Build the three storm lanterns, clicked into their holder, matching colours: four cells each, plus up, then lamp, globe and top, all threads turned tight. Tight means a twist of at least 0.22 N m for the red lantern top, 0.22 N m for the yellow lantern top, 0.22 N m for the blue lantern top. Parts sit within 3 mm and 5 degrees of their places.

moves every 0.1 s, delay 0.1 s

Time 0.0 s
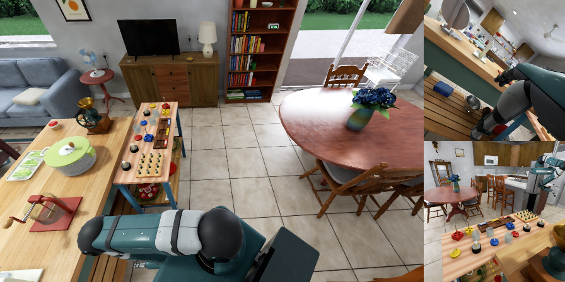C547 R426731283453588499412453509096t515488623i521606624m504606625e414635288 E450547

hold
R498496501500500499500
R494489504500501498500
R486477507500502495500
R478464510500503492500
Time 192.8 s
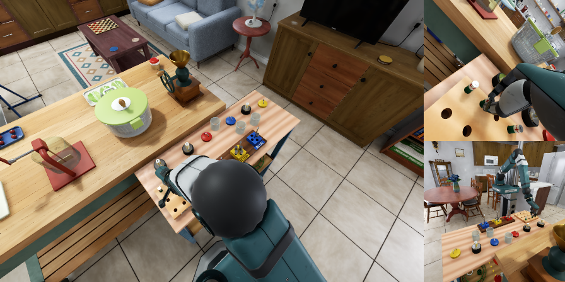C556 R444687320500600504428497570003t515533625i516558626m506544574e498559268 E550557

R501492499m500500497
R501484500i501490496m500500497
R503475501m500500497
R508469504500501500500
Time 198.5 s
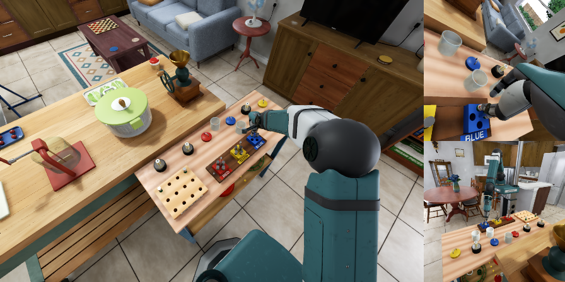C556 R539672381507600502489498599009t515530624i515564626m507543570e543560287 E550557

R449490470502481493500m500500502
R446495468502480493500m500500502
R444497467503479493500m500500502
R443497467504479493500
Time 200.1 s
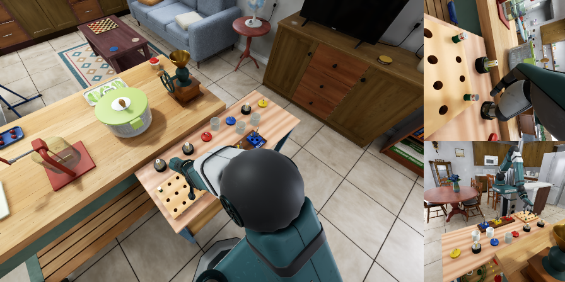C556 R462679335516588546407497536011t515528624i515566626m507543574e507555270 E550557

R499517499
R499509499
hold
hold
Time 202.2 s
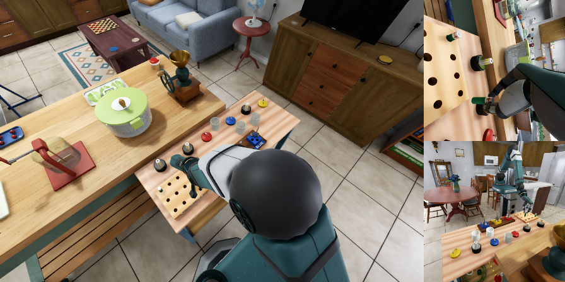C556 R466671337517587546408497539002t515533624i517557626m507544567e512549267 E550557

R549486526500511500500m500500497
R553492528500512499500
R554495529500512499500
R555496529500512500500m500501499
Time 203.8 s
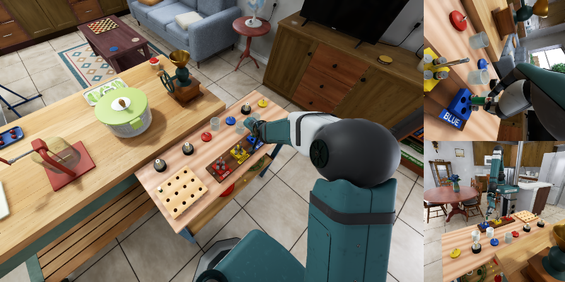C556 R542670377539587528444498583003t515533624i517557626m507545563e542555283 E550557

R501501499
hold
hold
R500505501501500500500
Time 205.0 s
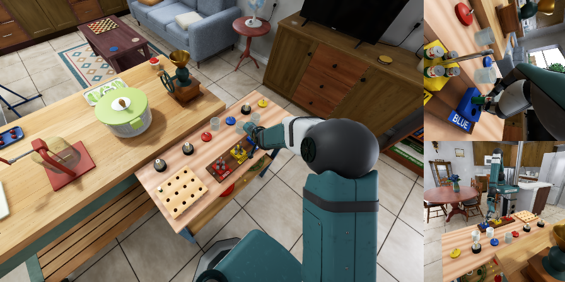C556 R543679377539587531445495583003t516534624i517557626m507545563e542561288 E550557

R500501500
hold
hold
R500502499
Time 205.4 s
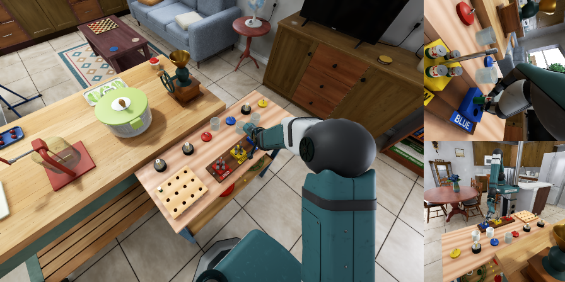C556 R543680377539587531445495583003t516534624i517557626m507545563e542561288 E550557

R500506499
R501509499
R501510499
R500509499
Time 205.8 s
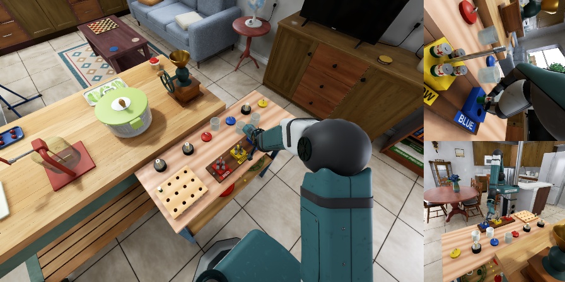C556 R543683377539587531445495583003t516534624i517557626m507545563e542563289 E550557

R500507500t501507498i500492498
R500504500t500502499i500497499
R500502499t500499500i500501500
Rt500497500i501503500
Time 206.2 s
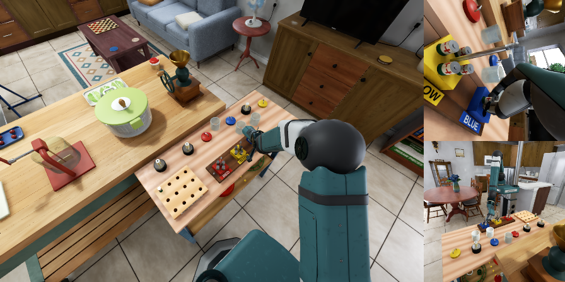C556 R543685377539587531445495583004t516533624i516558626m507545563e542565291 E550557

R500499500t500496500i500504500
R501493500
R500485500t500499500i499504500m500500502
R499473499m500500504
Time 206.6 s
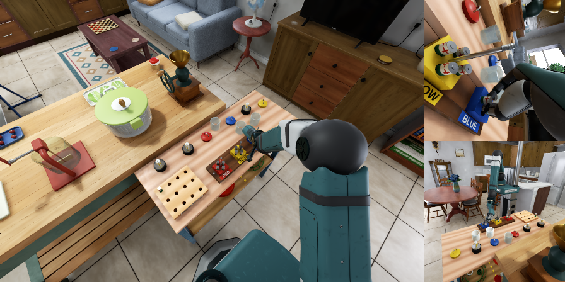C556 R543682377539587531445495583010t516529624i516562626m507545563e542563289 E550557

R496464497499500501500m500499504
R488461492498501504500t499501500m499499507
R479462487496502506500t499498500i499501499
R468470481494503509500i500501499m500501504
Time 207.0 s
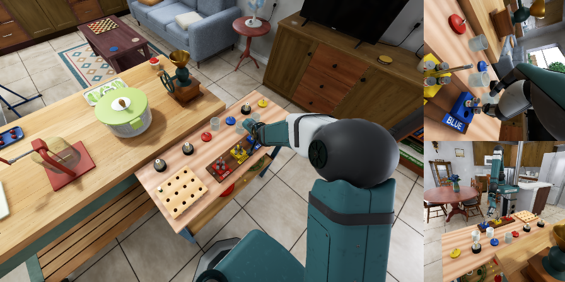C556 R537666373535589528447495584010t515529624i515565626m506543571e540552279 E550557

R459480476493505512500m500500502
R452489473492505513500m500500502
R449496471492505513500
R448499470493505513500m500500502
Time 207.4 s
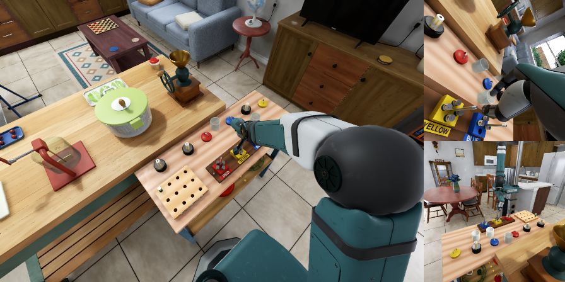C556 R520661363522596517453495588012t515528624i516566625m506544573e536546273 E550557

R448499469494505513500m500500501
R447498469494505512500
R447499469494505512500
R447500469494504512500
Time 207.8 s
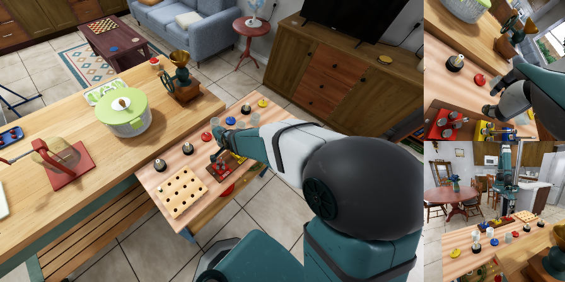C556 R498660349505600506461496592012t515528624i516566625m506544574e529543267 E550557

R447500469495504512500
R447499469495504513500
R447499468495504513500
R447500467495504513500
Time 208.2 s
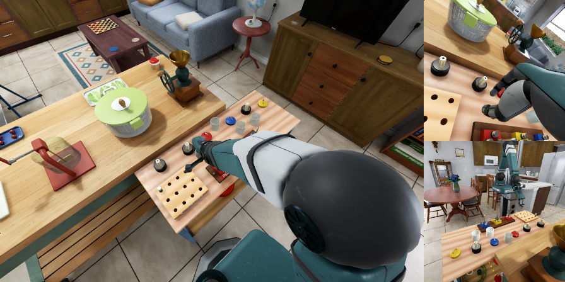C556 R475660336487599499467497595012t515528624i516566625m506544574e523542262 E550557

R447500468496503513500
R448502468496503514500
R450507469496503514500
R456517472496503513500
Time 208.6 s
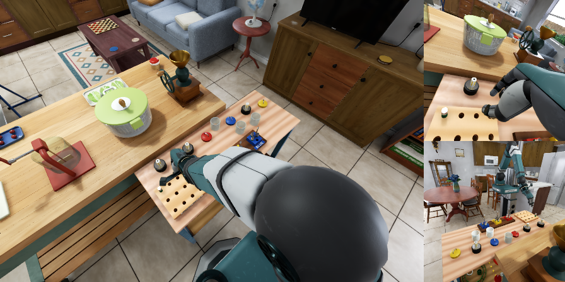C556 R453661322467594494473497596012t515528624i516566625m506544574e515542258 E550557

R464527477497502511500
R474536484498501508500
R484541489499501505500
R492538494499500503500
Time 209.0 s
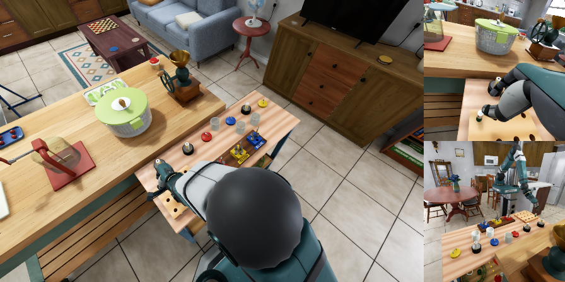C556 R439673314454588491476498597012t515528624i516566625m506544574e504550261 E550557

R497531498
R499523499500500501500
R500516499
R500508500
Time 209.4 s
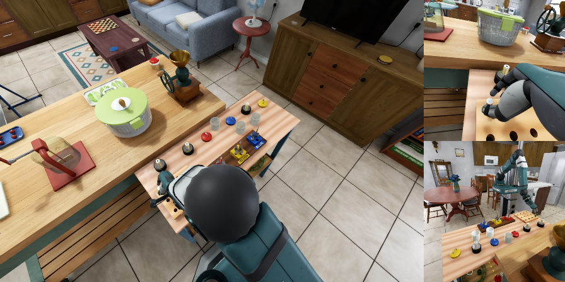C556 R437686313452587491476497597012t515528624i516566625m506544574e496560267 E550557

R501503500
hold
hold
Rt500504500i500497500
hold
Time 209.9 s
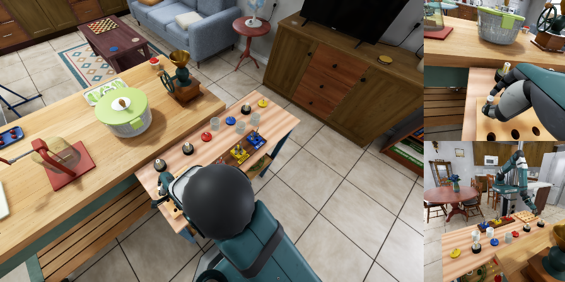C556 R437687313452587491476497597012t515528624i516566625m506544574e495562268 E550557

Rt500504500i500496500
Rt500503500i500496500
Rt500503500i500496500
Rt500503500i500496500
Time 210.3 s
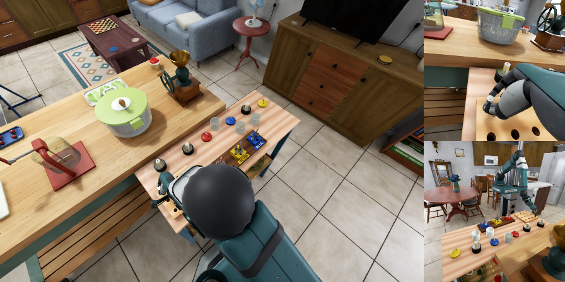C556 R437687313452587491476497597005t515532624i516561625m506544574e495562268 E550557

Rt500504500i500496500
Rt500502499i500498499
Rt501505498i501494498m500500498
Rt501509497i502491497m500500497
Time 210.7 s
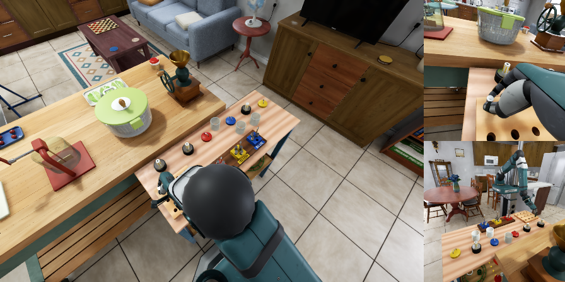C556 R437687313452587491476497597003t515533624i516559625m506544574e495562268 E550557

R500499500m500500497
R500492500t501510497i501491497m500500497
R501484500m500500497
R503474501500501500500m500500497
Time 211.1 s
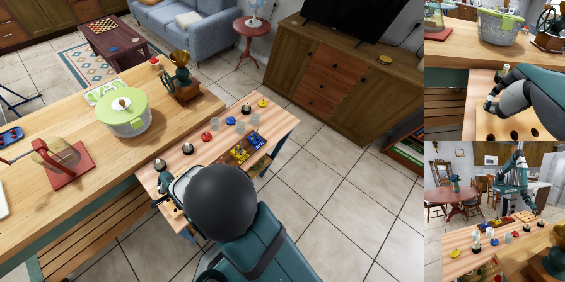C556 R437685313452587491476497597002t515534624i516558625m506544570e496561267 E550557

R508467504500502500500m500500497
R520466510500504500500
R532468517500507500500m500500497
R542474523500510500500
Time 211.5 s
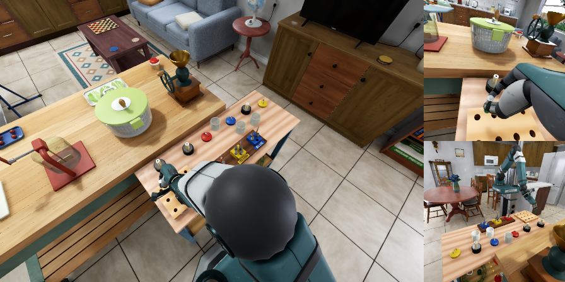C556 R443672316452587493481497598002t515534624i516558625m507544567e503551263 E550557

R548481526500511500500m500500497
R551485527500512499500
R554487529500513499500
R555488529500513500500m500501499
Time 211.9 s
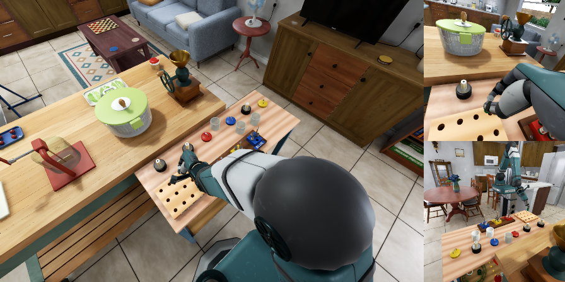C556 R463663327451587501498497600002t515534624i516558625m507544564e516544261 E550557

R555487530500513500500
R555488530500513499500
R555488529500513499500
R555488529500513500500
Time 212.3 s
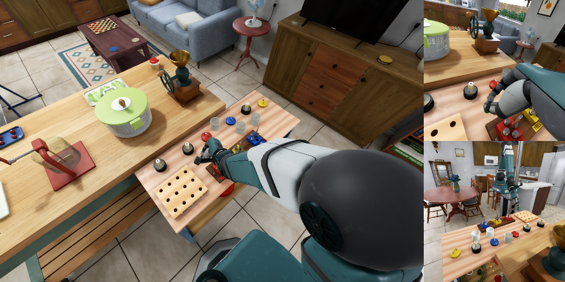C556 R486658340453587511518498598002t515534624i516558625m507545563e526540261 E550557

R556487530500513500500
R556487530500513499500
R556488530500512499500
R555487530501512499500
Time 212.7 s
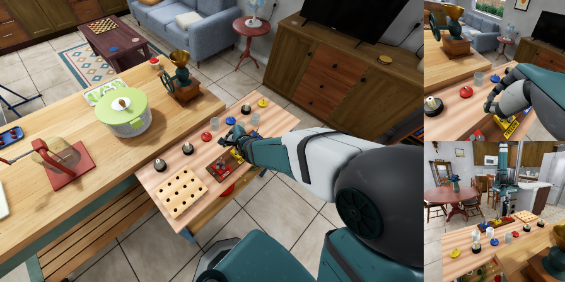C556 R509652353455587519536498593002t515534624i516558625m507545563e535539262 E550557

R556488529501512500500
R556489529500511500500
R554492528500510499500
R550501526500509499500
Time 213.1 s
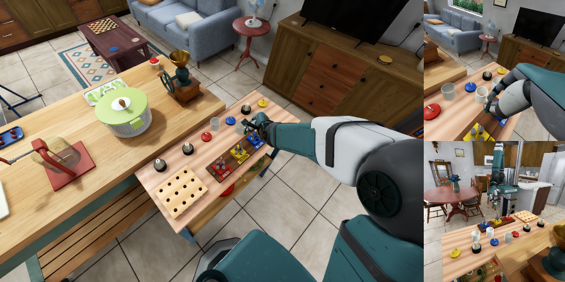C556 R532647366459587526551498586002t515534624i516558625m507545563e542540264 E550557

R544512522501508500500
R533526517501506500500
R523537511500504500500
R514542506
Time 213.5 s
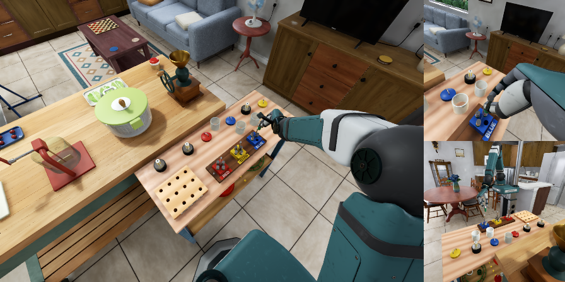C556 R548655375462587531560498580002t515534624i516558625m507545563e548546272 E550557

R507541502
R503532500
R501522500501500500500
R501510499
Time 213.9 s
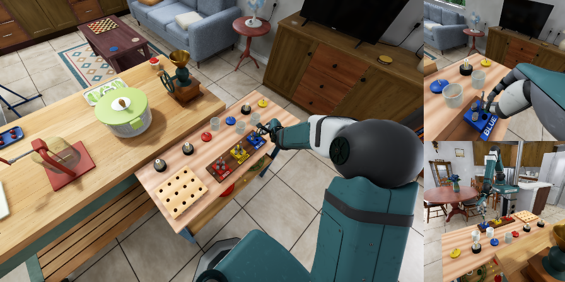C556 R550670376463588531561498579002t515534624i516558625m507545563e550555282 E550557

R501503499
hold
hold
R500505500
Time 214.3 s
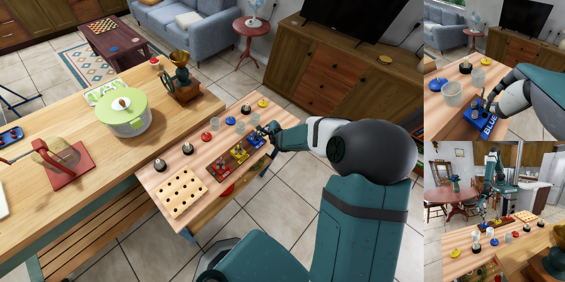C556 R551672376463587532561497579002t515534624i516558625m507545563e550557284 E550557

R500510500
R500512500501500500500
R500512500
R500509500
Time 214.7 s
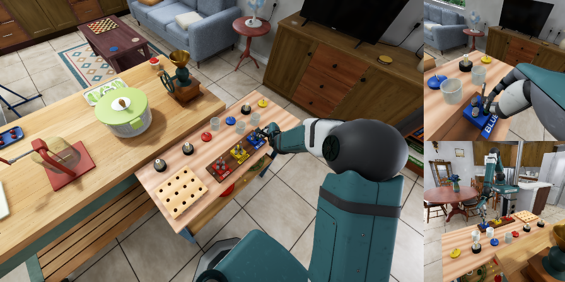C556 R551677376463587532561497579002t515534624i516558625m507545563e550560287 E550557

R500505500
R500504500
R500504500
R500503500
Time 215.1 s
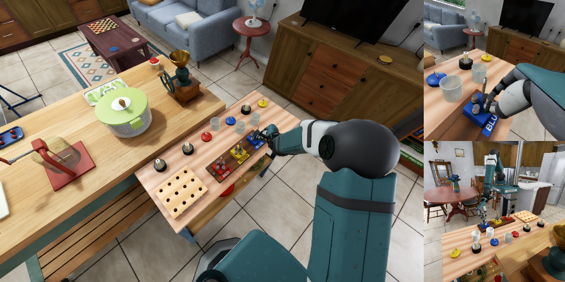C556 R550679376463587532561497579002t515534624i516558625m507545563e550561288 E550557

hold
hold
hold
R500503500
R500506500
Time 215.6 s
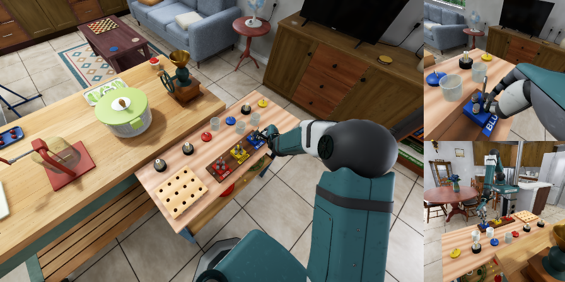C556 R550680377463587532561496579002t515534624i516558625m507545563e550562288 E550557

R500509500
R500510499
R500509500
R500507500t501507498i501493498
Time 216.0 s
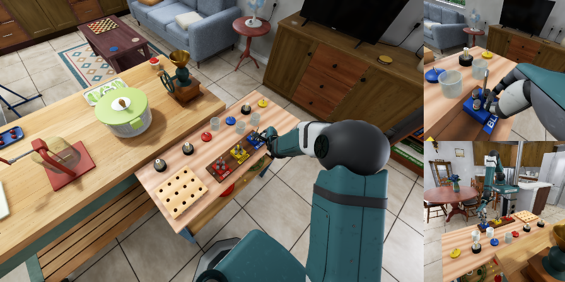C556 R550684376463587532561497579002t515534624i516558625m507545563e551564290 E550557

R500505500t500502499i500498499
Rt500499500i500501500
Rt500497500i500503500
R500498500
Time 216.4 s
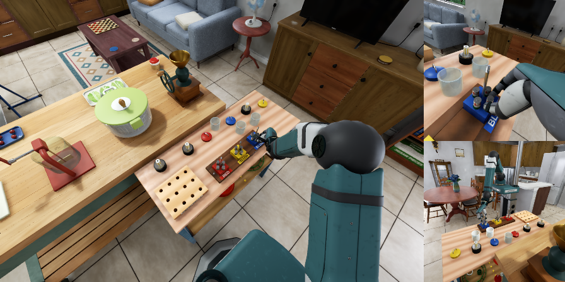C556 R550685377463587532561497579005t515533624i516560625m507545563e551566291 E550557

R500493500
R500486499i499502500m500500502
R500474499m500498506
R500464500t500499500m500499504
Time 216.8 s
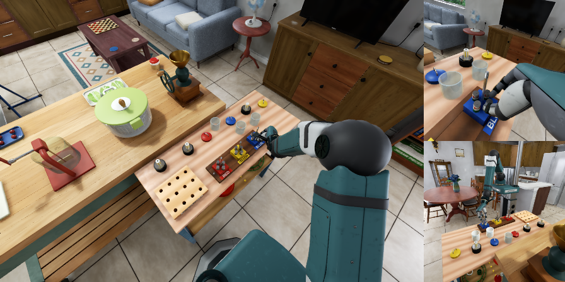C556 R550681376463587532561497579007t515531624i515562625m507545564e550564289 E550557

R500458500t500499501i500501500m500499507
R500458500
R500468499m499500505
R500480500
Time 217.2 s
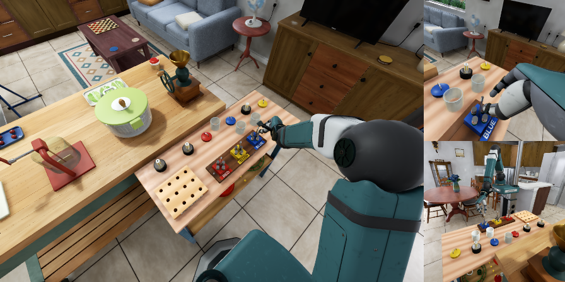C556 R550663377463587533561496579008t515530625i515564625m507543572e550553281 E550557

R500490501
Rm500500501
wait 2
Rt500498500i500502501m500500501
Rt500490502i500512503m499501512
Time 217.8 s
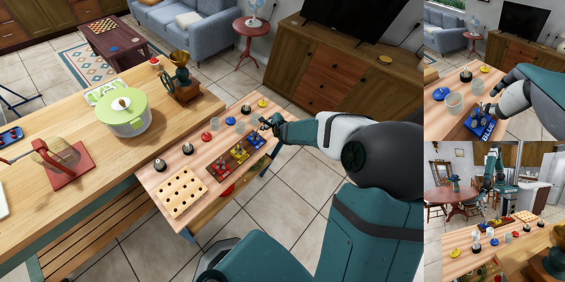C556 R550660377463587532561497579009t515530625i515564625m506543574e549550277 E550557

Rt500475502i502525502m499512533
Rt500465499i506533498m498540546
Rt501469496i505529496m501559536
Ri506517496m501545516
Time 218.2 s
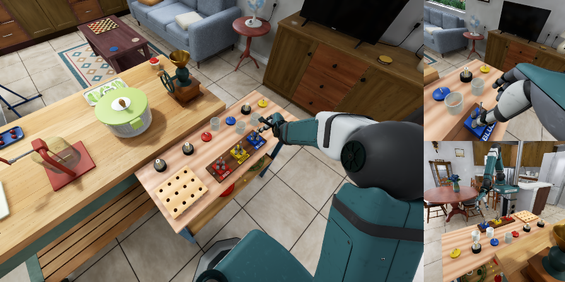C556 R550660377463587532561497579064t515501626i519594627m505567618e549550277 E550557

Rt500491498i504507498m502527502
hold
hold
Rm500502500
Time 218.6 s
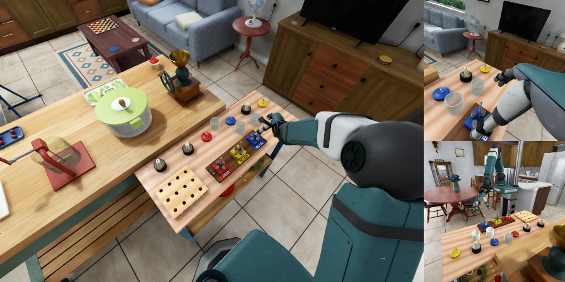C556 R550660377463587532561497579096t515488623i524606624m507605625e549550277 E550557

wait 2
R496496499500498499500t500511501i500483501m500488500
R489493499499496498500
R475495498497492496500t500514501i500486501m500488500
R461499497496487494500t500512500i500487500m500488500
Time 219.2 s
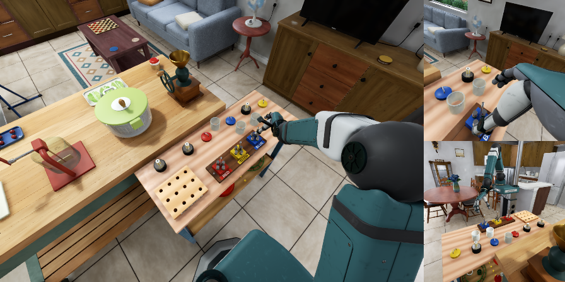C556 R548658376463588531559496581083t515496624i524592625m506597625e548549277 E550557

R451505496496483492500t500513500i500487500m500488500
R444510496496480491500t500512500i500489500m500488500
R441512495496479491500t500511500i500495500m500488500
R440513495497479491500t500510500i500495500m500489500
